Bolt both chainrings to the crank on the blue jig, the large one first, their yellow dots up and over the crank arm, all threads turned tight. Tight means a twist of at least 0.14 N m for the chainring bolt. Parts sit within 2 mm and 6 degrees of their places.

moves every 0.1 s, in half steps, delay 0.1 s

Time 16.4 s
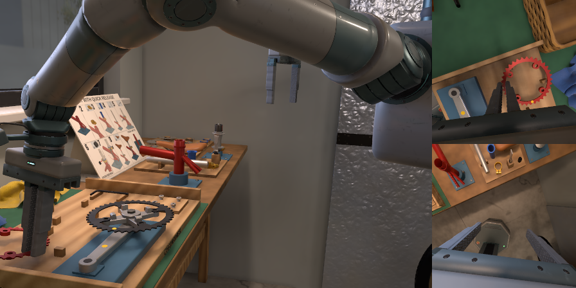C511 R555520563500600500567500574128e626458609 L423575400489599493411493544011e492470361

L494422472494572492500e519486480
L493426470493588490500e518492481
L495436474491596491500
L502452486491600491500
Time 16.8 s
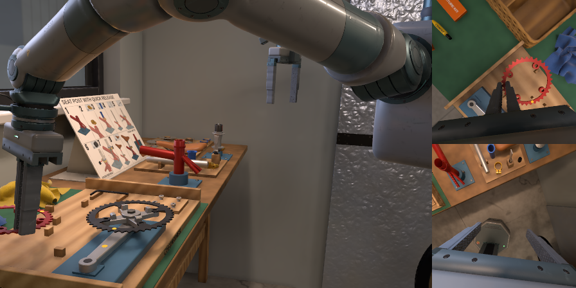C511 R555520562500600500567500574128e626458609 L421565396490599494437498577011e496469357

L507468497492602493500
L513482509494602492500
L517490518494604492500
L518494529494604492500
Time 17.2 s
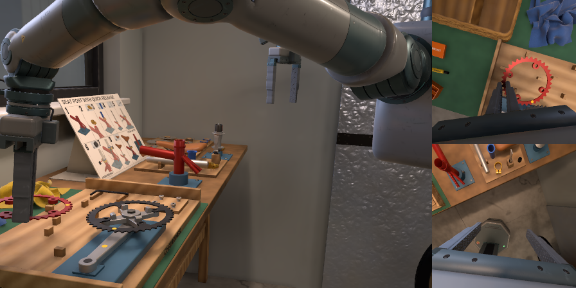C511 R555520563500600500567500574128e626458609 L422561396492600496491504599011e497471355

L519496535495604494500
L521496545497602493500
L524496553497602493500
L528496560497602495500
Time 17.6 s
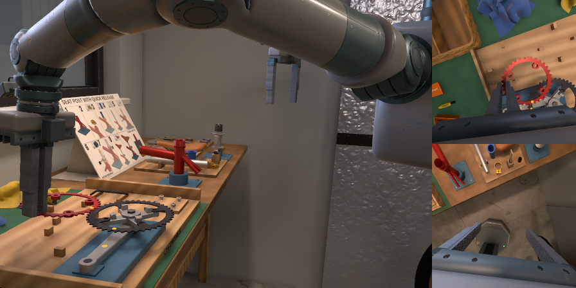C511 R555520563500600500567500574128e626458609 L425561403494600497548506587011e495471357

L531498567499602494500
L536498574500604496500
L542498577500604496500
L553500581500604496500
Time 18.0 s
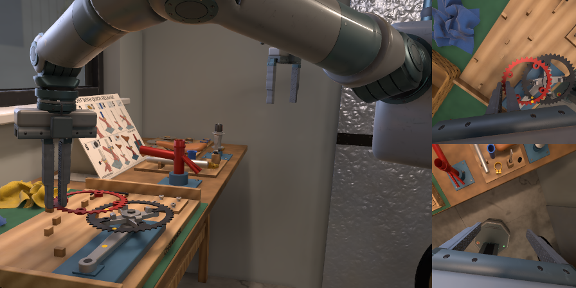C511 R555520563500600500567500574128e626458609 L430561415496600498589504545011e493469360

L558500583500602496500
L562506581500600496500
L561512575503594497500
L554514559503576497500
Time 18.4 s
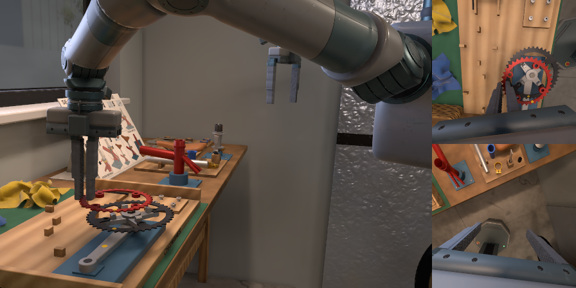C511 R555520563500600500567500574128e626458609 L441563430498600500598502482011e490466365

L540514543503554497500
L523508522502530499500
L513504509
L506500504
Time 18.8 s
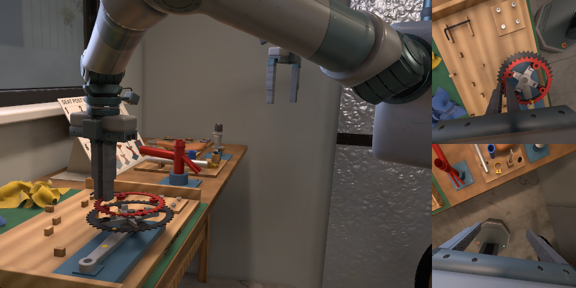C511 R555520563500600500567500574128e626458609 L444565434499600501594501465011e489466367

L504500500500502500500
hold
hold
hold
L502500499
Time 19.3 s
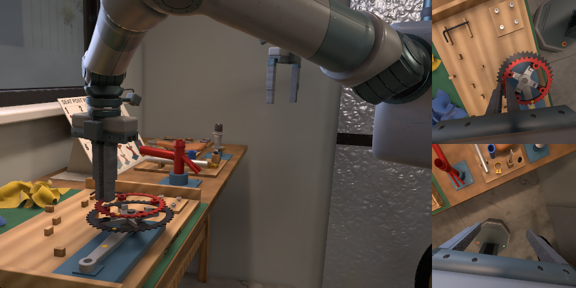C511 R555520563500600500567500574128e626458609 L444565434499600501593501464011e489466367

L502504499
L503510501499500498500
L504514500
L504514500
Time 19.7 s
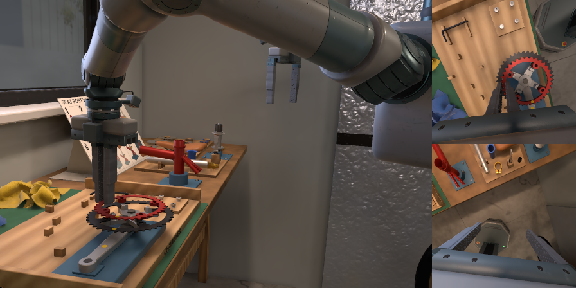C511 R555520563500600500567500574128e626458609 L444567434500600501593500464011e488466368

L504510498
L502506499
L502502499501500502513
hold
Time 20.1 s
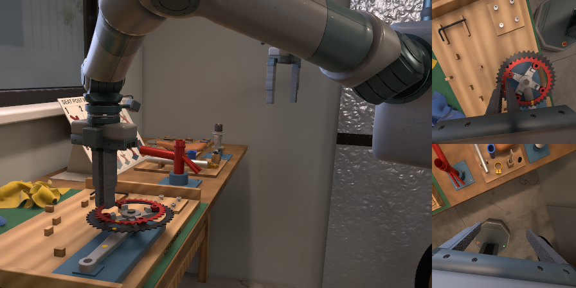C511 R555520563500600500567500574128e626458609 L444569434500600501593500464024e488467369

hold
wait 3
L503492501
L506484504500494500500
L514472520500478500500
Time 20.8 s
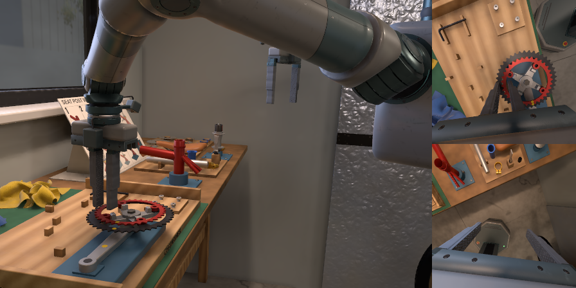C511 R555520563500600500567500574128e626458609 L444569434499600501593501464024e488467368

L523464540500456500500
L537466566499428498500
L547472588499406498503
L556482602499392498500
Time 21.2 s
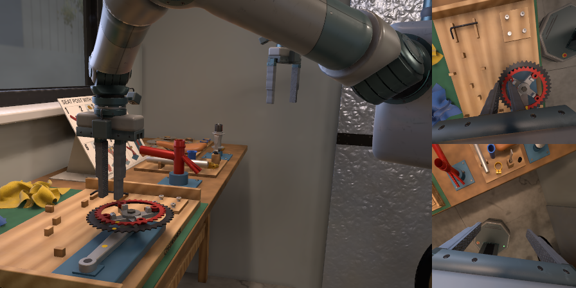C511 R555520562500600500567500574128e626458609 L448564441499600501600501491024e487459376

L559490609500386500500
L559500607500382500500
L557510604502380499500
L551528591502378499500
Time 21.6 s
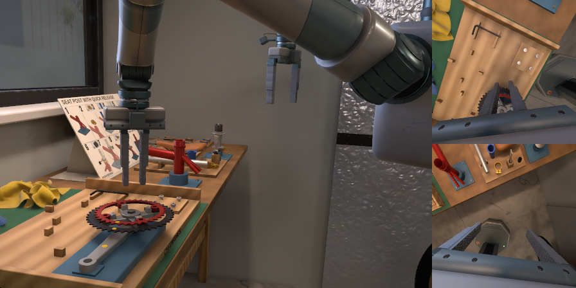C511 R555520563500600500567500574128e626458609 L457563459499600499585501553027e483448395

L543550573502380499500
L530560550502396499500
L518558529502422499500e481520559
L509540514502450499500e484528527
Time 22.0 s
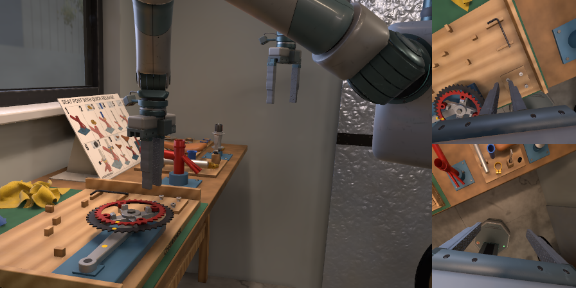C511 R555520563500600500567500574128e626458609 L464572471500600499530501595027e481446412

L504522505e488526508
L503508501e493516503
Le495510503
hold
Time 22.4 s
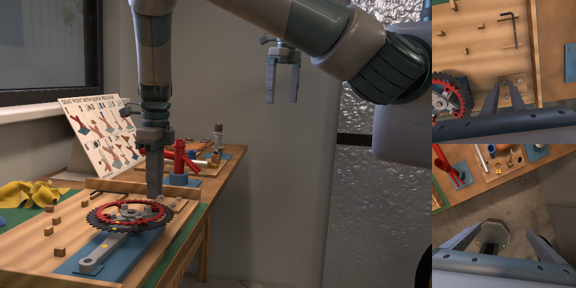C511 R555520562500600500567500574128e626458609 L464575472500600500520500598027e479449412

hold
L502498499
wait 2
L504502500
L504508500499498503494
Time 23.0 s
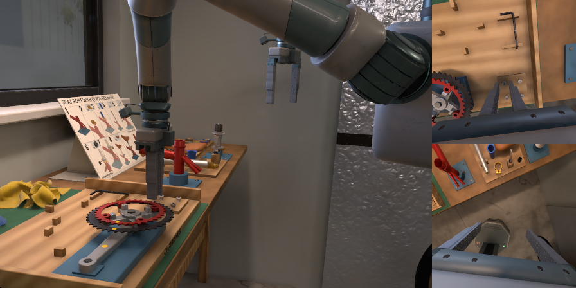C511 R555520563500600500567500574128e626458609 L464576472500600500520500598027e479449412

L504516500
L503520501501498502494
L503518501
L502514499
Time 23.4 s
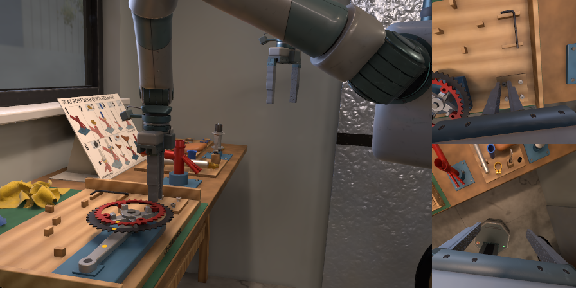C511 R555520563500600500567500574128e626458609 L464578472499600500519500598019e478450414

hold
hold
hold
L503498501500500500481
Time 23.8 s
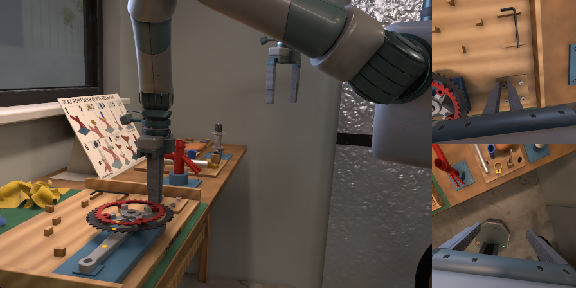C511 R555520563500600500567500574128e626458609 L464580472499600500519500598019e478451414

hold
hold
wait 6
L500498500
hold
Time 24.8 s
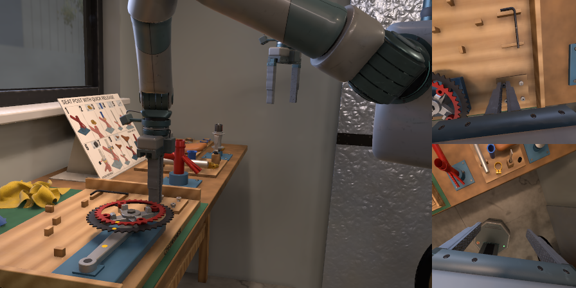C511 R555520563500600500567500574128e626458609 L464580472500600500519500598012e478451414

hold
hold
L502494499
L502486499
L502468499
